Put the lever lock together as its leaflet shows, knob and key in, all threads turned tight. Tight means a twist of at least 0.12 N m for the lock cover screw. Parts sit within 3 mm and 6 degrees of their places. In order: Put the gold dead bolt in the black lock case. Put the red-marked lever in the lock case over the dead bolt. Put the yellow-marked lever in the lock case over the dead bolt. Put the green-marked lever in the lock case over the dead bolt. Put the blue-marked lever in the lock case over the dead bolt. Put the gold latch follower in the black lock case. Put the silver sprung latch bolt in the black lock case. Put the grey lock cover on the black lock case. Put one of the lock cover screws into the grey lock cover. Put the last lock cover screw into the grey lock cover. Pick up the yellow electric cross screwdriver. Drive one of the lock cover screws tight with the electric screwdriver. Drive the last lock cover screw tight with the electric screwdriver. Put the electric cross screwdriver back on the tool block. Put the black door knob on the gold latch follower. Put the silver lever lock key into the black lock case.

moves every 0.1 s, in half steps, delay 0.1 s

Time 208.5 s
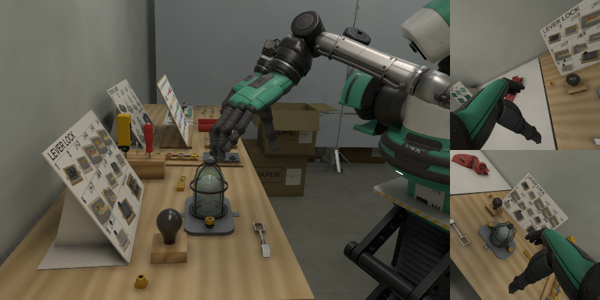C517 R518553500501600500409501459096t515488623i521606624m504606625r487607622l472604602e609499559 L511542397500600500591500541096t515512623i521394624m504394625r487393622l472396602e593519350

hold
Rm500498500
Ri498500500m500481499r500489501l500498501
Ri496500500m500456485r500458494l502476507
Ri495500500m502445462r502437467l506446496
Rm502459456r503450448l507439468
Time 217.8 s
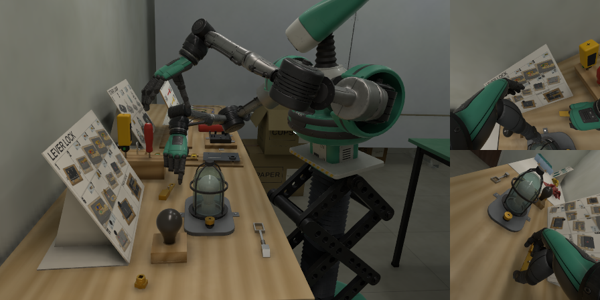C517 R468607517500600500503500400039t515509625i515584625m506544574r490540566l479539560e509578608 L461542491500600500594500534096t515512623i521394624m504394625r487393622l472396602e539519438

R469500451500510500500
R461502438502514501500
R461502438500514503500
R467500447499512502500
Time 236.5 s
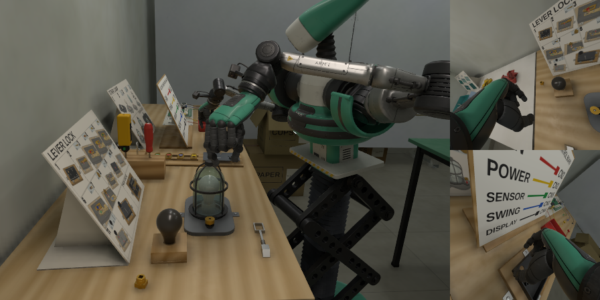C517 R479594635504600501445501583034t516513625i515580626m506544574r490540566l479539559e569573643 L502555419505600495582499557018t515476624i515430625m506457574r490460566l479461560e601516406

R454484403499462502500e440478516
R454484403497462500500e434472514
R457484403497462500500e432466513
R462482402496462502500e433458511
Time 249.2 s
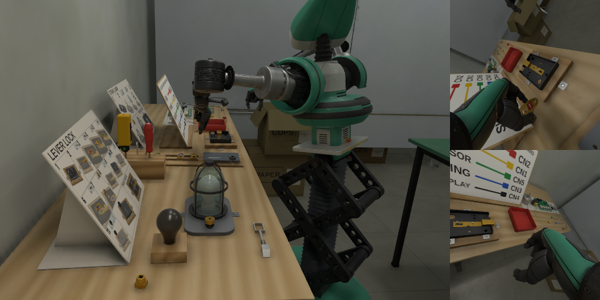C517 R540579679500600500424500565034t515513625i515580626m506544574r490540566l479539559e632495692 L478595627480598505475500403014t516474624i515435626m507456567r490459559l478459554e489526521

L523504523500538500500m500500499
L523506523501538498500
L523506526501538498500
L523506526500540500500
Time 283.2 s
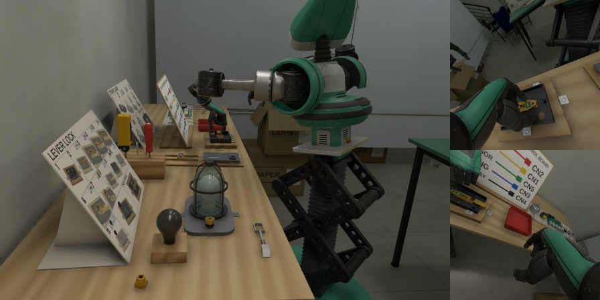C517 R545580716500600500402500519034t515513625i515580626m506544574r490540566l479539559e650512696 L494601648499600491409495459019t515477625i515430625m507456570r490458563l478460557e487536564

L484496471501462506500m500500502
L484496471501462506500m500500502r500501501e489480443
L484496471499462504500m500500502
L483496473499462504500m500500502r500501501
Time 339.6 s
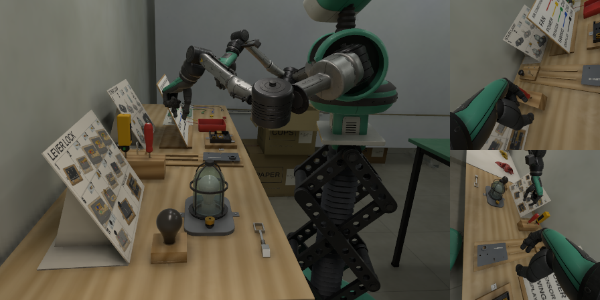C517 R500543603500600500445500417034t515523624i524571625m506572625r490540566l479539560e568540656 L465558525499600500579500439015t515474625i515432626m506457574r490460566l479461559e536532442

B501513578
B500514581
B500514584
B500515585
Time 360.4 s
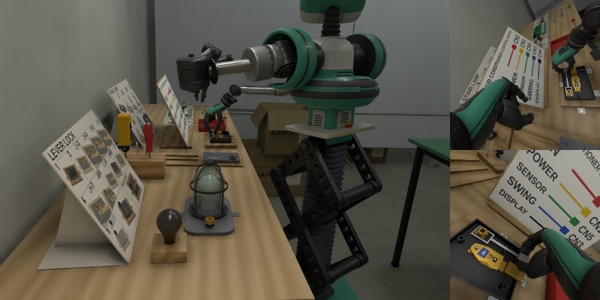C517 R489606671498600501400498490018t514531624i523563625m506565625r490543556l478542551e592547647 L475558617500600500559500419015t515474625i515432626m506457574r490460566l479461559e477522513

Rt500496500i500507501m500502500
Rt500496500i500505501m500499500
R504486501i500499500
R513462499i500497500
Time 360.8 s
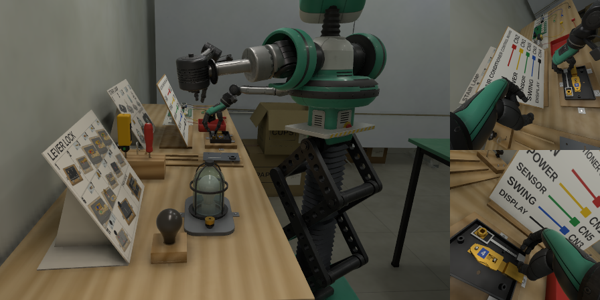C517 R489605671498600501400499490025t514529623i523570625m506567625r490543556l478542551e591547647 L475558617500600500559500419015t515474625i515432626m506457574r490460566l479461559e477522513

R533450492501492498500r500499502l500499501
R557458482502478497500r500498506l501498505
R578472477501470496500t501500501i501500500m500501501r500499504l500499503
R590480474501470496500i501500500r501497504l501498505
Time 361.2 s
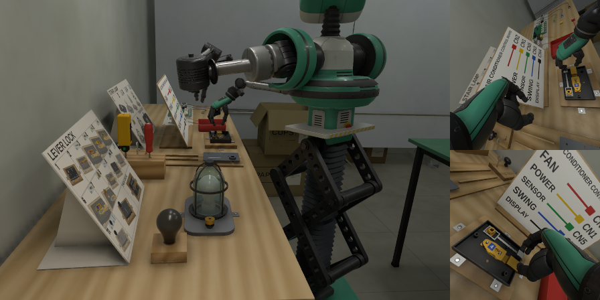C517 R500596668500600503403500478026t514526624i523567625m506567625r490541560l478540554e604551654 L475558617500600500559500419015t515474625i515432626m506457574r490460566l479461559e477522513

R593482473502468494500r501498504l501499504e581512531
R591482472502466494500e573502528
R593482473502464494500r500500502
R597480471502462494500r499500502l500500502
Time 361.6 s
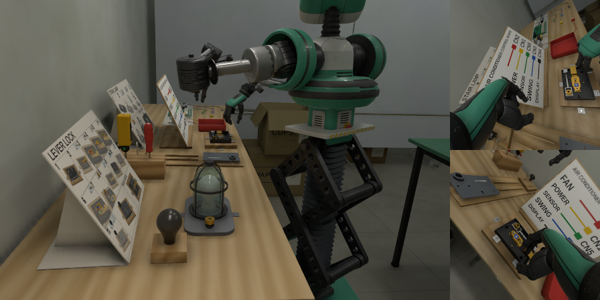C517 R520592663501600506411504455026t515526625i524567625m506568626r491539564l479539558e621552660 L475558617500600500559500419015t515474625i515432626m506457574r490460566l479461559e477522513

R603480470500462493500r499501501
R604480468500464493500r500501501l500500501
R600480470502464494500r500501501
R597482471502464494500
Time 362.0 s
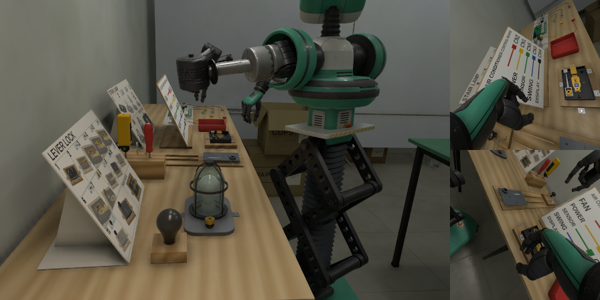C517 R542588656503599510426509433026t515526625i524567625m506568626r490540566l479539560e637551662 L475558617500600500559500419015t515474625i515432626m506457574r490460566l479461559e477522513

R587484474502468494500
R574486479502474494500
R549490486499482494500
R522494493
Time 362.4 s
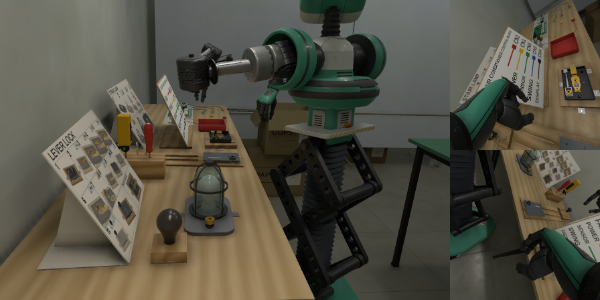C517 R556585652504599512439512422026t515526625i524567625m506568626r490540566l479539560e646549663 L475558617500600500559500419015t515474625i515432626m506457574r490460566l479461559e477522513

R506498499498498499500
hold
hold
B499499502
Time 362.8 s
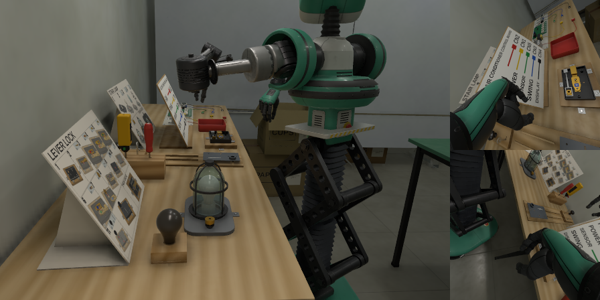C517 R558585652505599511441512420026t515526625i524567625m506568626r490540566l479539560e648549663 L475558617500600500559500419015t515474625i515432626m506457574r490460566l479461559e477522513

B497498510
B494495521
B492493533
B489490544
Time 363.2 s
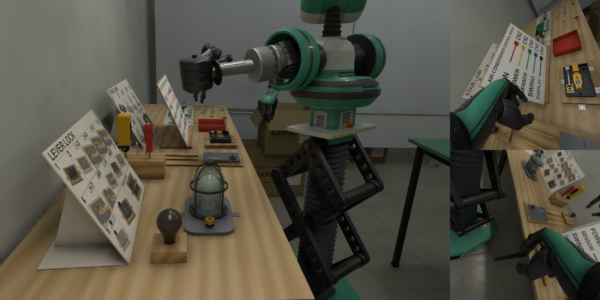C517 R556585650504599511444512418026t515526625i524567625m506568626r490540566l479539560e647549664 L475558612500600500562500422015t515474625i515432626m506457574r490460566l479461559e480522509

B486488554
B484486562
B482485569
B481483574
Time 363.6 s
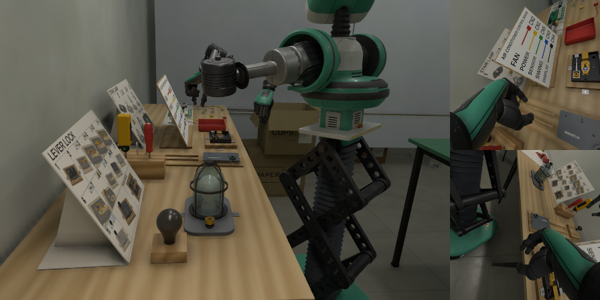C517 R550585641502599512459512410026t515526625i524567625m506568626r490540566l479539560e638549669 L476558589500600500574500433015t515474625i515432626m506457574r490460566l479461559e497522491

B480482578
B480481580
B480482580
B480482578
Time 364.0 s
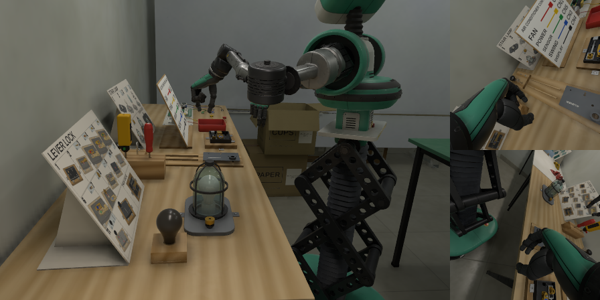C517 R544585624499599512484512402026t515526625i524567625m506568626r490540566l479539560e620549675 L486558556500600500589500455015t515474625i515432626m506457574r490460566l479461559e535522464

B481483574
B483484569
B485486562
B486488553
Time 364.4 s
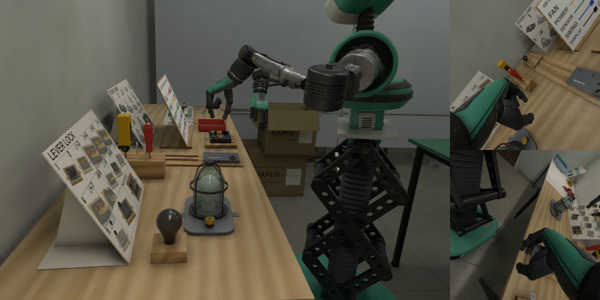C517 R543585611496599512504512401026t515526625i524567625m506568626r490540566l479539560e606549676 L500558532500600500597500474015t515474625i515432626m506457574r490460566l479461559e567522452

B488491543
B491493532
B495495521
B498498510
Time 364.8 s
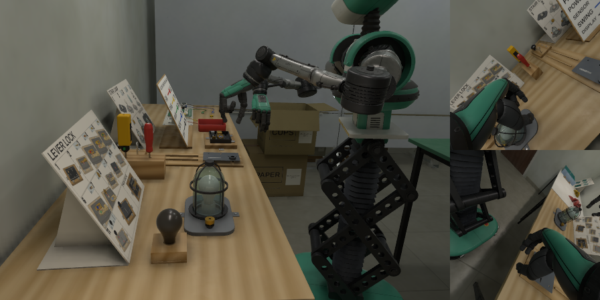C517 R543585604495599511514512402026t515526625i524567625m506568626r490540566l479539560e599549676 L509558521500600500599500484015t515474625i515432626m506457574r490460566l479461559e583522449

B503500509
B509500519
B517500533
B524501546
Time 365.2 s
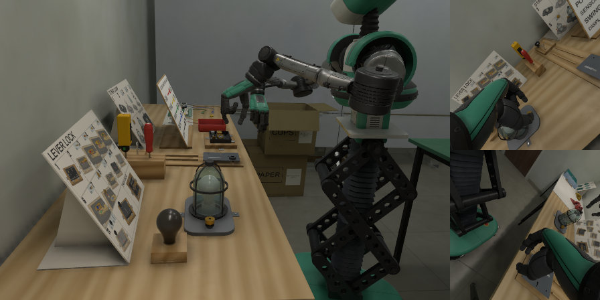C517 R538585600494599511520512403026t515526625i524567625m506568626r490540566l479539560e589549674 L508558515499600500599501490015t515474625i515432626m506457574r490460566l479461559e586522447

B530501557
B533501566
B536501572
B537502574
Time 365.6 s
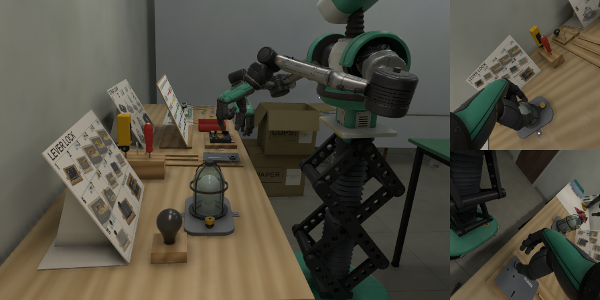C517 R521585585493599510535512407026t515526625i524567625m506568626r490540566l479539560e566549669 L505558497500600500600500506015t515474625i515432626m506457574r490460566l479461559e593522443

B537502573
B535502569
B531501562
B525500551
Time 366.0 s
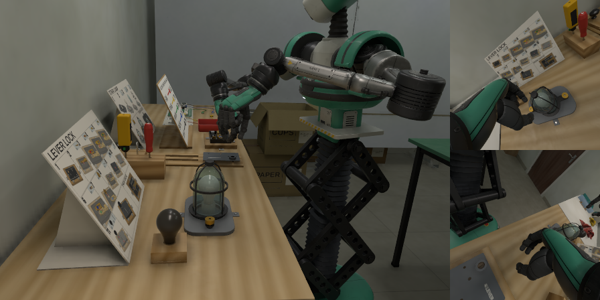C517 R504585563491599508554512417026t515526625i524567625m506568626r490540566l479539560e530549653 L508558473500600500596500526015t515474625i515432626m506457574r490460566l479461559e605522438

B519500538
B512500524
B505500511
hold
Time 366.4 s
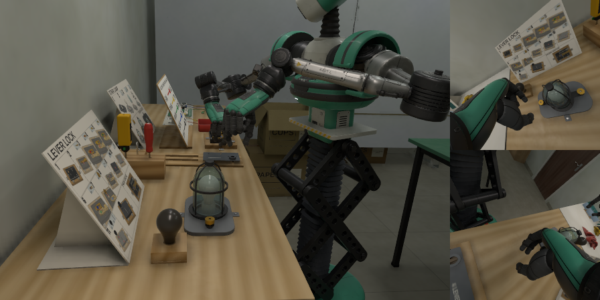C517 R498585551490599508562512422026t515526625i524567625m506568626r490540566l479539560e511549641 L511558462500600500593500536015t515474625i515432626m506457574r490460566l479461559e612522437

hold
hold
hold
R500502503500498500500
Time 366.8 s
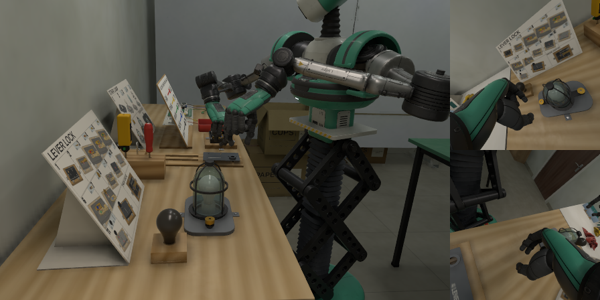C517 R499585551490599507562512422026t515526625i524567625m506568626r490540566l479539560e512549641 L511558462500600500593500536015t515474625i515432626m506457574r490460566l479461559e612522437

R515510523502490501500t500495500i500506500m500505500
R531522547503480502500t500489500i500511500m500511500
R543534570504472501500t500486500i500514500m500514500
R550540582504468501500
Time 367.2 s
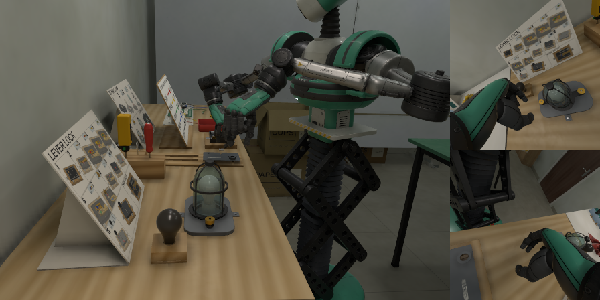C517 R503588558488599508569514429041t515519625i524575625m506575626r490540566l479539560e513548645 L511558462500600500593500536015t515474625i515432626m506457574r490460566l479461559e612522437

R550540582506466502500
R549538577506466502500
R544538569504470501500
R539538560504474501500
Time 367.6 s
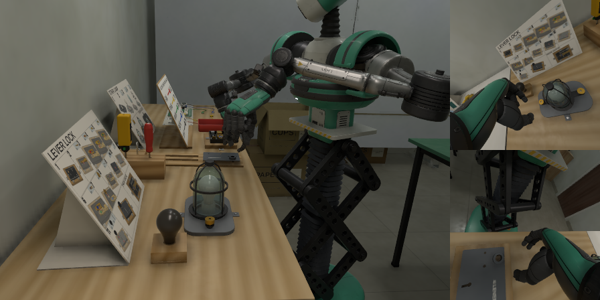C517 R513596575485599508584517449056t515512625i524582625m506582626r490540566l479539560e521544658 L511558462500600500593500536015t515474625i515432626m506457574r490460566l479461559e612522437

R524538539504484501500
R510536517
R501524506
R500508500
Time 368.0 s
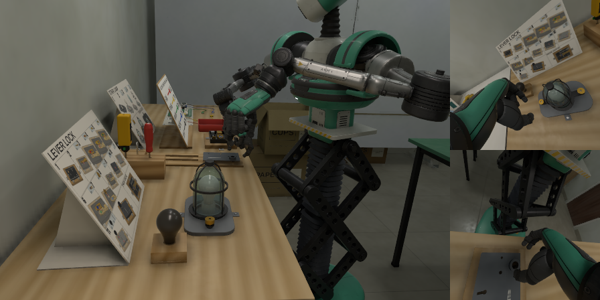C517 R517605582484598508588518457056t515511625i524582625m506583626r490540566l479539560e525542663 L511558462500600500593500536015t515474625i515432626m506457574r490460566l479461559e612522437

hold
hold
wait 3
R500500497
hold
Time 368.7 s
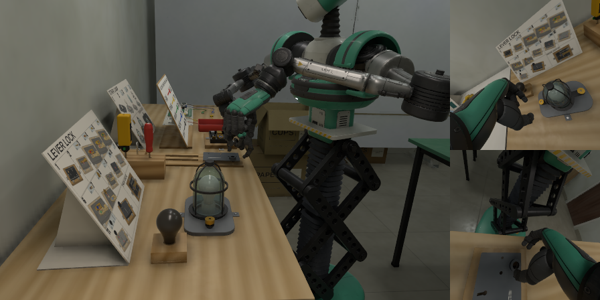C517 R517605582484598508588518457056t515511625i524582625m506583626r490540566l479539560e525542663 L511558462500600500593500536015t515474625i515432626m506457574r490460566l479461559e612522437

hold
hold
R488512506500504500500
R477524511498506499500
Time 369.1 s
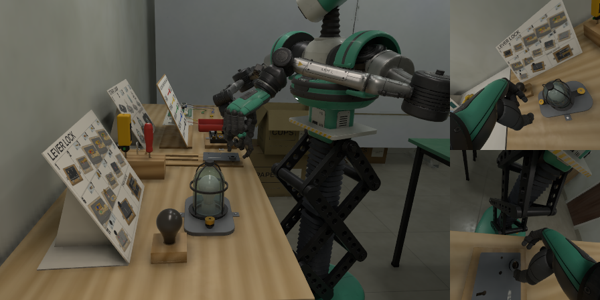C517 R516606582484598508588518456056t515511625i524582625m506583626r490540566l479539560e525543663 L511558462500600500593500536015t515474625i515432626m506457574r490460566l479461559e612522437

R483530510
R494530505500502500500
R500520500
hold
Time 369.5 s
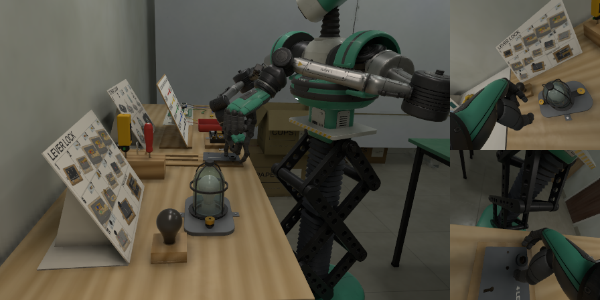C517 R514611583485598508587518454056t515511625i524582625m506583626r490540566l479539560e526544663 L511558462500600500593500536015t515474625i515432626m506457574r490460566l479461559e612522437

hold
hold
Rt500506500i500495500m500495500
hold
Ri500495500m500495500
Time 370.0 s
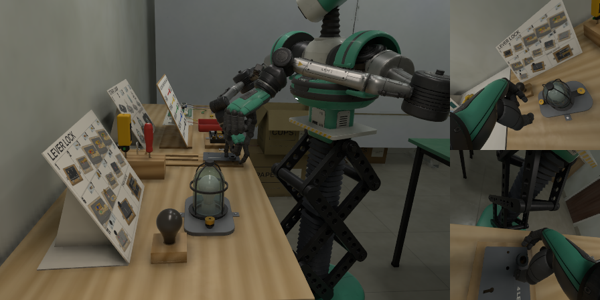C517 R514611583484598508587518454049t515515625i524579625m506578626r490540566l479539560e526544663 L511558462500600500593500536015t515474625i515432626m506457574r490460566l479461559e612522437

Rt500505500i500495500m500494500
Ri499500500
Rt500505500i500501500m500500499
R499500502t500506500
hold
Rt500507499
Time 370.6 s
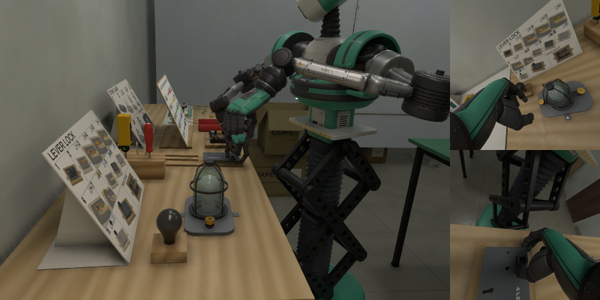C517 R514611583484598509587518454044t515519625i524579626m506577625r490540566l479539560e526544663 L511558462500600500593500536015t515474625i515432626m506457574r490460566l479461559e612522437

Rt500507499
Rt500507499
Rt500505499i499497500m500498500
Rt501512497i499494499m500495499r500500498l500500498
Rt502519495i499490498m500492498r500500497l501500497
R499486504m500492498
R496462512t502519496i499491499r500500497l501501497
R489452522500508500500t501517496i498490499r500500497
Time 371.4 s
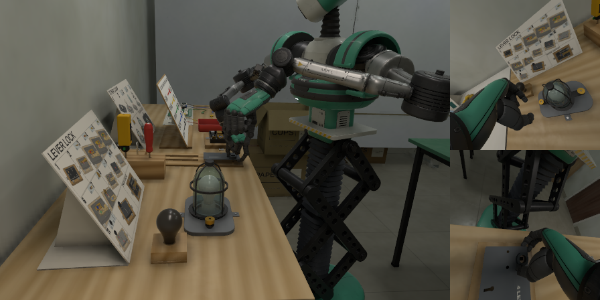C517 R514609584484598508587518454037t515524624i525578625m505574624r490540563l479539557e526543663 L511558462500600500593500536015t515474625i515432626m506457574r490460566l479461559e612522437

R487464528500520500500i498489499m501495499l500500498
R484480536500532500500t502509498i499489499r500500497l500500498
R483486542500538500500t502503500i499493499m500501501l500500498
R481488548500538500500t503502500i499495499m500502501r500501497l500501498
